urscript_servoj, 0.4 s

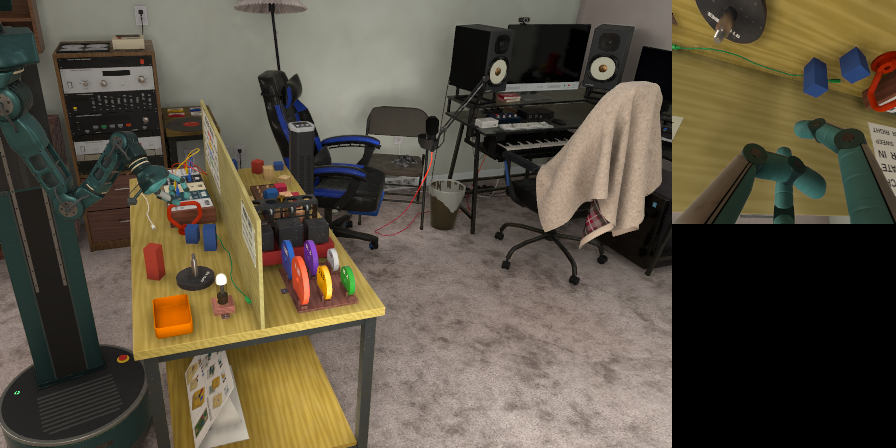R joints -67 13 131 -28 -107 -91, 270 400 1054, 4 66 -75, -91 34 25, 32, tips 0 29 106, 19 11 152, -19 11 152. Torso joints 741. Base. Camera 1889 -45 1792, -75 48 -45, 53 85 3
servoj([-1.1712, 0.2344, 2.2863, -0.4941, -1.8760, -1.5924])
rq_move(199)
set_thumb([0.000, 0.029, 0.106])
set_index([0.019, 0.011, 0.152])
set_middle([-0.019, 0.011, 0.152])
set_torso([0.741])
set_base([0.000, 0.000, 0.0000])

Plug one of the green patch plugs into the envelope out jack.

servoj([-1.1798, 0.2329, 2.2909, -0.5023, -1.8793, -1.5904])
set_thumb([0.000, 0.030, 0.106])
set_base([0.029, 0.000, 0.0107])
